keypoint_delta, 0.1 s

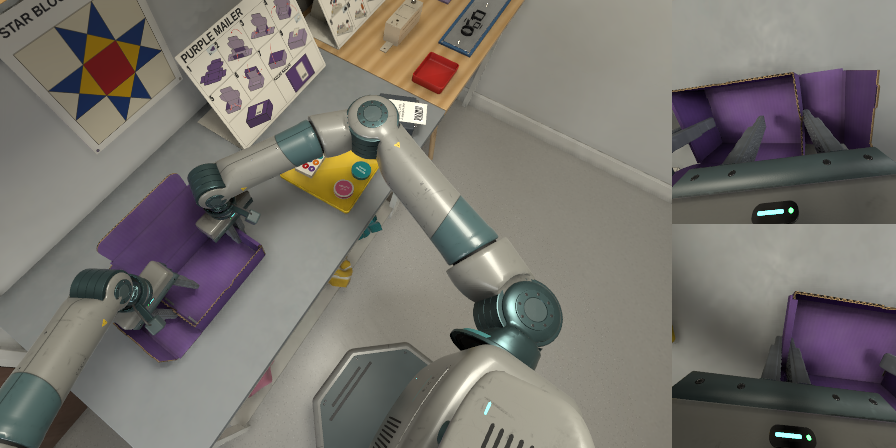R -240 884 362, -1 100 0, -57 0 -82, 9. L -348 858 190, 12 98 16, -55 20 -81, 70. Base. Camera 911, 1 91 41, 100 -1 0

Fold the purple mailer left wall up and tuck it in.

R499504500497500490507500505 L502515505474488464476520467 B500500500
